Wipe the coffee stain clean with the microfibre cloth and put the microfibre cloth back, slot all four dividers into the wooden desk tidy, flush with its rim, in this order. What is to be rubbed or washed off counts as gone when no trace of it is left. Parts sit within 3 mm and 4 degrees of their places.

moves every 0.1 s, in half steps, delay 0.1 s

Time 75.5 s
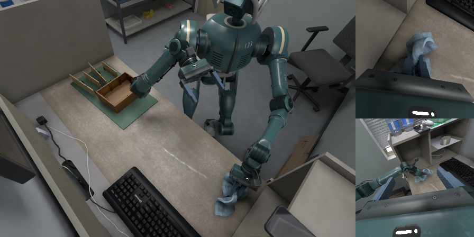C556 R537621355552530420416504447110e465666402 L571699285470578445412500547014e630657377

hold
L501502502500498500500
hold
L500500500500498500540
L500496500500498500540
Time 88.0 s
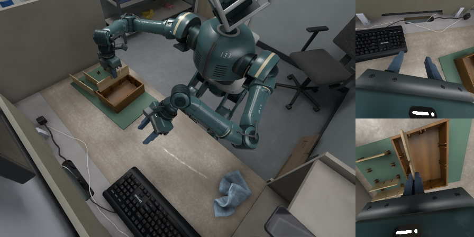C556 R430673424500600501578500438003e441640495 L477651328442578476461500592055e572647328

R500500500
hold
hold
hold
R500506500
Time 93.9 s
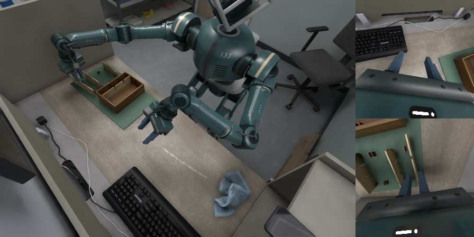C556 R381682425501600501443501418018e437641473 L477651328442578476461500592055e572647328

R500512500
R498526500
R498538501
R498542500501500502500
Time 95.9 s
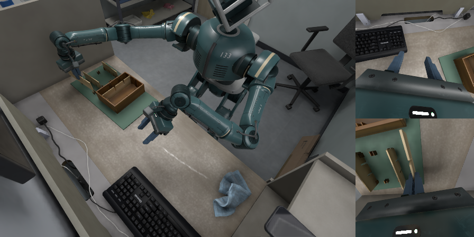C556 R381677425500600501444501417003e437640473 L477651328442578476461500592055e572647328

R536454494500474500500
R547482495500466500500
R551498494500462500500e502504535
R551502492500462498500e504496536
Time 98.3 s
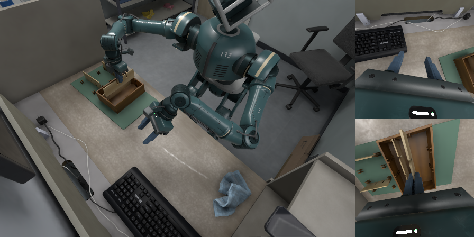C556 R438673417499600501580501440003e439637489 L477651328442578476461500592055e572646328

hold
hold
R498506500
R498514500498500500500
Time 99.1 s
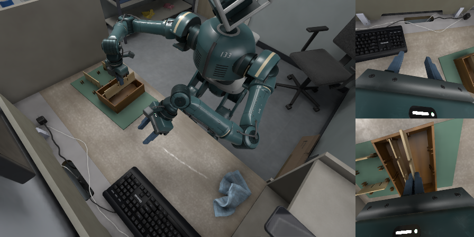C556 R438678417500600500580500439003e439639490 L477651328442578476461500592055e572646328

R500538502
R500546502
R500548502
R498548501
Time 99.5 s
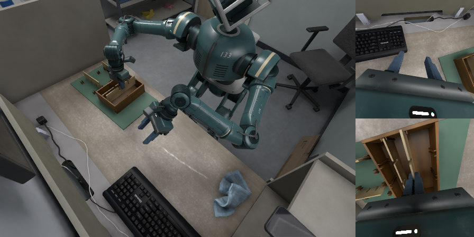C556 R438686417500600500580500439003e440640492 L477651328442578476461500592055e572646328

R498542501
R498534501
R498526501
R498534501
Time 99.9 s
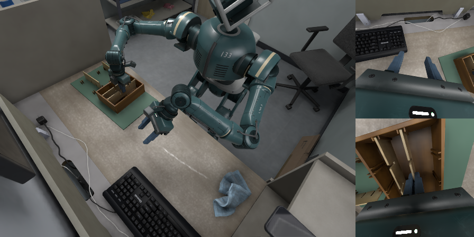C556 R438691417500600500580500440003e440642492 L478651328442577476461500592055e572646328

R498536501
hold
hold
R498520501
R498508501500500502515
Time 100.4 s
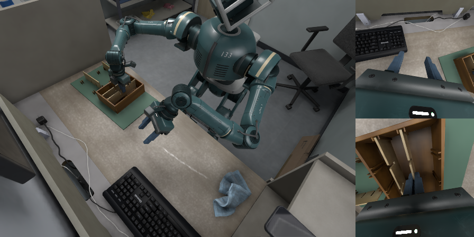C556 R438691417500600500580500440003e440642492 L478651328442577476461500592055e572647328

R498504501
R500498500
hold
R500494500500500500500
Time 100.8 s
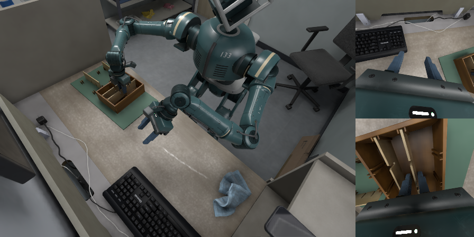C556 R438692417499600500580501439018e440643492 L477651328442578476461500592055e572646328

R500478500
R498458500500502500500
R493440503500506500500
R484432507500514500500
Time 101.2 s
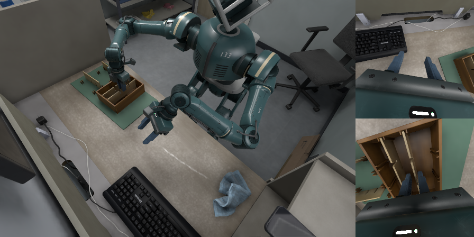C556 R438686418499600500579501439018e440641492 L477651328442578476461500592055e572646328

R473450512500526500500
R463476516500534500500
R459494517500538498500
R459500517500538500500
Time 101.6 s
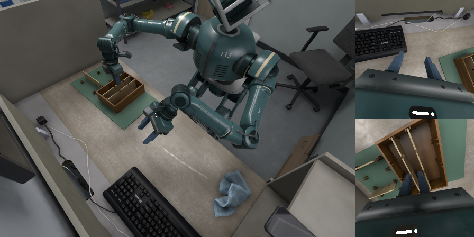C556 R430677421500600501563501422018e440638493 L477651328442578476461500592055e572646328

R459502517500538500500
R459502517500538500500
R459502515500540500500
R461502516500540500500
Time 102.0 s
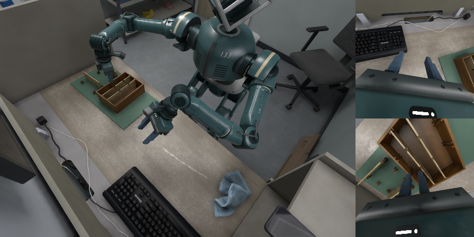C556 R423677424500600501542501409018e441638494 L477651328442578476461500592055e572646328

R461502516500538500500
R461502517500538500500
R461502516500538500500
R461502516500538500500
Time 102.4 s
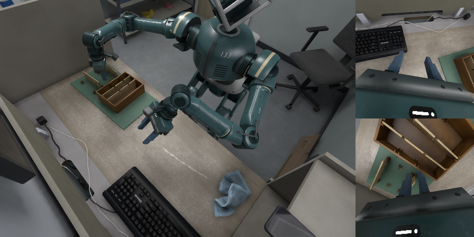C556 R414678427500600501514501401018e441638495 L477651328442578476461500592055e572646328

R461502516500538500500
R461502516500538500500
R461502516500538502500
R461502517500538502500
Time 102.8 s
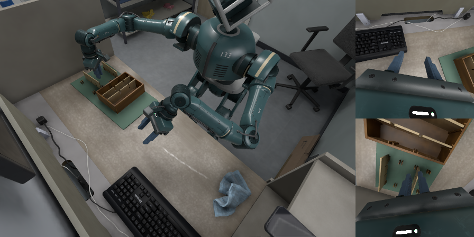C556 R406678430501600501486501401018e441638495 L477651328442578476461500592055e572646328

R461502517500540500500
R459502517500540500500
R457502517500538500500
R459502517500536500500
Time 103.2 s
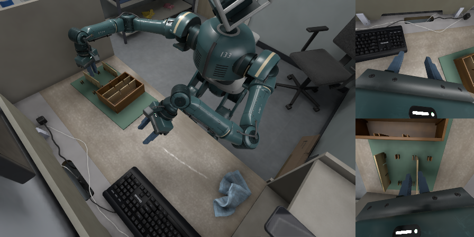C556 R397679434500600501455501410018e440638493 L477651328442578476461500592055e572646328

R468512515500530500500
R477520509500520500500
R488518505
hold
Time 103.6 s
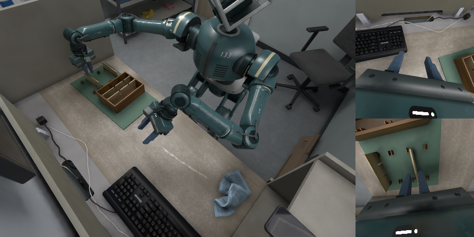C556 R391682436501600501442501419018e440639492 L477651328442578476461500592055e572646328

hold
hold
R500512500
R500526500
R500538500
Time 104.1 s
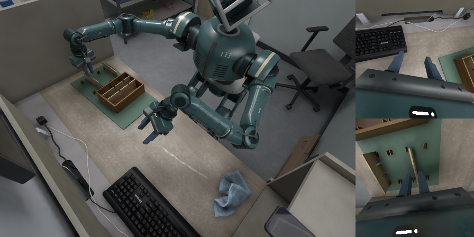C556 R391683436501600501442501418018e440640492 L477651328442578476461500592055e572646328

R500542500
R500538500e501502504
R500530500
R500516500
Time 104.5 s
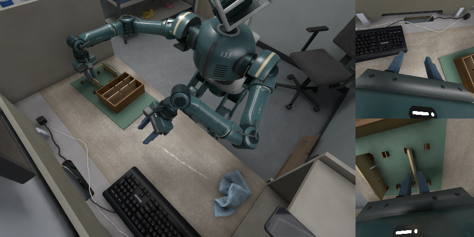C556 R392691436501600501442501418018e440641493 L477651328442578476461500592055e572647328

hold
hold
R500500500500500500482
hold
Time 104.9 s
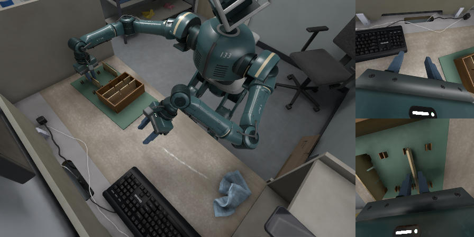C556 R392693436501600501442501418018e440641493 L477651328442578476461500592055e572647328

hold
hold
R500496500
R500484500
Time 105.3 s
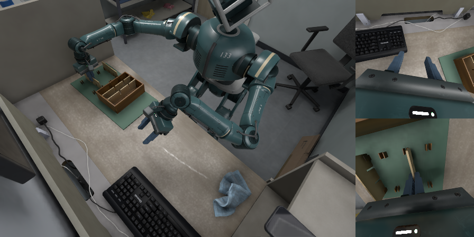C556 R391693436501600501442501418003e440641493 L477651328442578476461500592055e572647328

R500466500
R500444498
R500426500
R500420500
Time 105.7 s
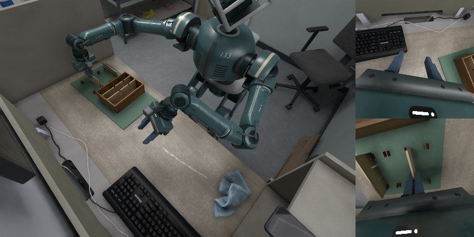C556 R391686436501600501442501418003e440639493 L477651328442578476461500592055e572647328

R500424500
R500442500
R500460500500506500500
R500480500500526500500
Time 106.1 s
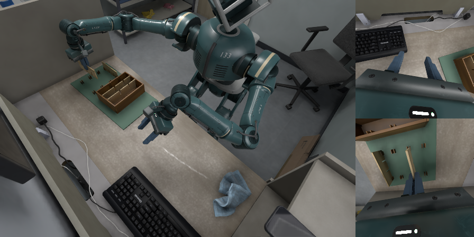C556 R391671436501600501442501418003e439635490 L477651328442578476461500592055e572647328

R500494500500550500500
R500500500500574500500
R500500500500588500500
R500500498500596500500
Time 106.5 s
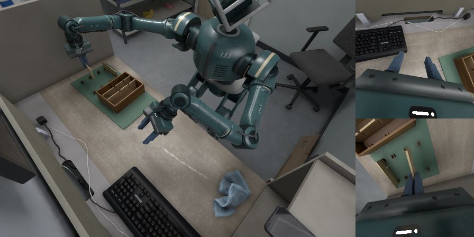C556 R391668436500600501419501442003e439635490 L477651328442578476461500592055e572647328

R500502500500598498500
R500502500500596500500
R500500500500596500500
R500498500500598500500
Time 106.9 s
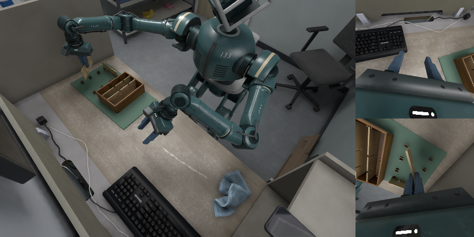C556 R391668436501600501400501508003e439635489 L477651328442578476461500592055e572647328

R500500500500598500500
R500500500500598500500
R500500500500594500500
R500500500500584498500
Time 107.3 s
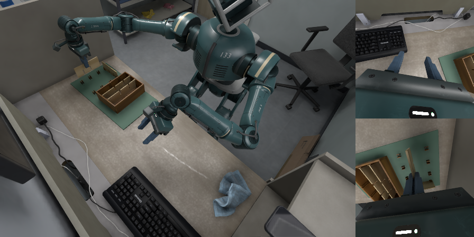C556 R391668436500600501429500570003e439636489 L477651328442578476461500592055e572647328

R504500499500570498500
R521500489500554500500
R542502479500542502500
R552504473500536500500
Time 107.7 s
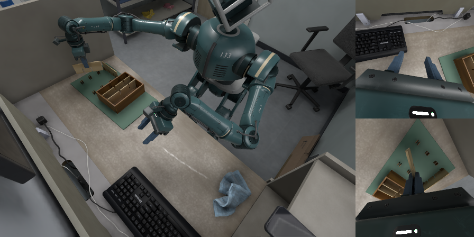C556 R393668435501600501473500596003e439637489 L477651328442578476461500592055e572647328

R552502473500534498500
R552502473500536498500
R552502473500536500500
R552502473500536500500
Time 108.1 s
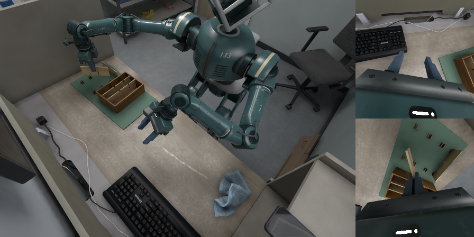C556 R404669430500600501499499600003e439638491 L477651328442578476461500592055e572647328

R552504471500536500500
R552504471500536500500e499500496
R552502473498536500500e499492498
R552500473498536500500e499490498
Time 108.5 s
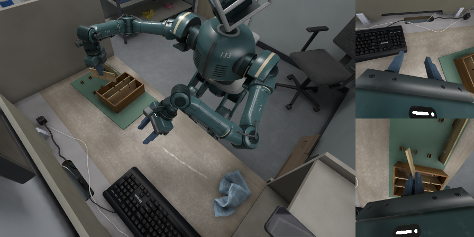C556 R415670424499600501525499597003e439639490 L477651328442578476461500592055e572647328

R552502473500536500500e497492493
R552504471500536498500e496498483
R550508473500534498500e496506481
R535516482500526500500e498508489
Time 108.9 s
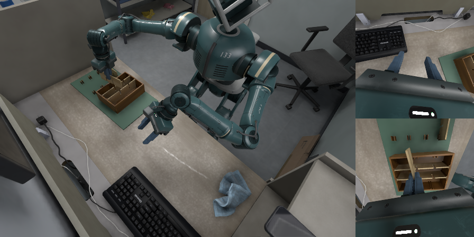C556 R426670418499600501549500587003e439638489 L477651328442578476461500592055e572647328

R521524489500516500500e500512498
R509518496
hold
hold
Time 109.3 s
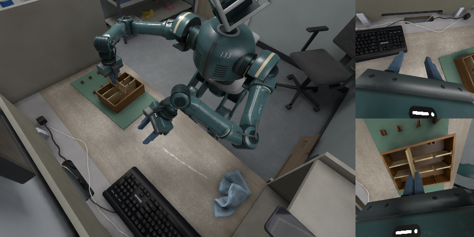C556 R431674416500600501560499580003e439640487 L477651328442578476461500592055e572647328

R500506500
R502512499
R502518500
R500520500
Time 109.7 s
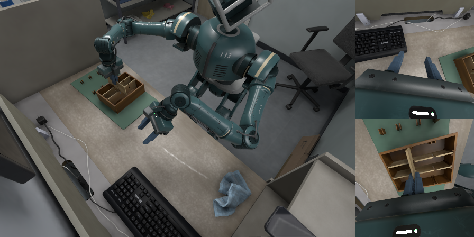C556 R432675415500600501560499580003e439640487 L477651328442578476461500592055e572647328

R500524500
R500528500
R500538502
R498546501
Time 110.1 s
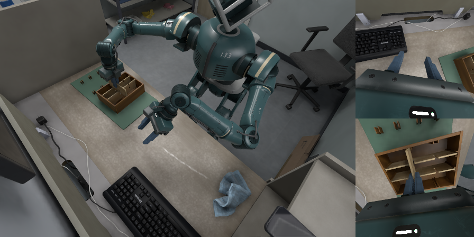C556 R432681415500600501560499580003e439641488 L477651328442578476461500592055e572647328

R498548500
R498548500
R500542500
R500534502
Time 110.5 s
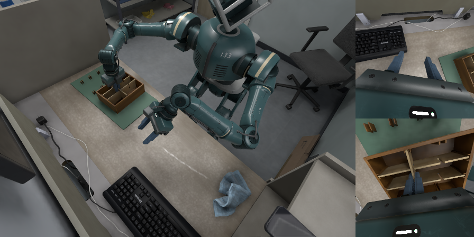C556 R432690415500600501560499580003e440644489 L477651328442578476461500592055e572647328

R500526502
R498532501
R498534501
hold
hold
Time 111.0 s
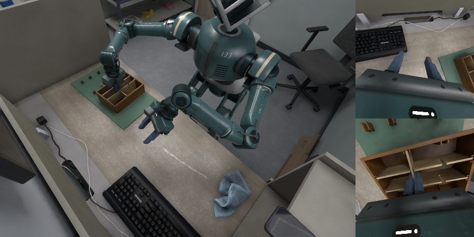C556 R432691415500600500560500580003e440645490 L478651328441577476461500592055e572647328

R500520502
R500508502500500500515
R500504500
R500500500500500500500
hold
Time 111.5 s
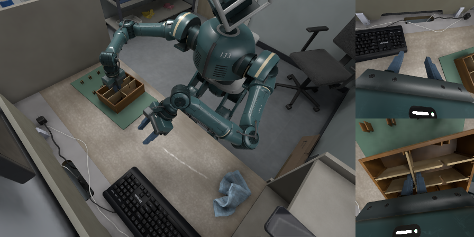C556 R432692416500600501560500580015e440645490 L477651328442578476461500592055e572647328

R500494500
R500480500
R500462500
R496438507
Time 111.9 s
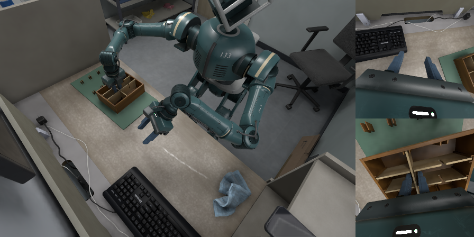C556 R432690416500600501560499580018e440644490 L477651328442578476461500592055e572647328

R491426522
R477446552500502500500
R463480580
R455500594500502500500
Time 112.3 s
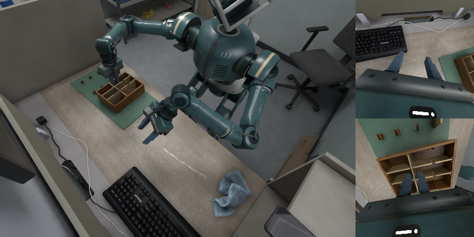C556 R429678421499600501561500579018e440640493 L477651328442578476461500592055e572647328

R457504595500502500500
R457504595
R457504595502502500500
R458504591
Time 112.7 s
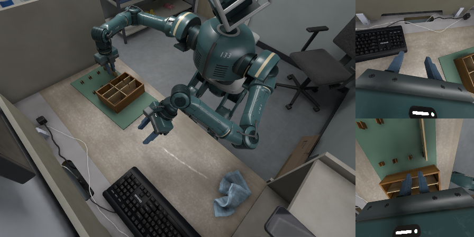C556 R420678441500600501562500579018e447635510 L477651328442578476461500592055e572647328

R462506581500502500500
R474514560500502500500
R484518533
R493514513
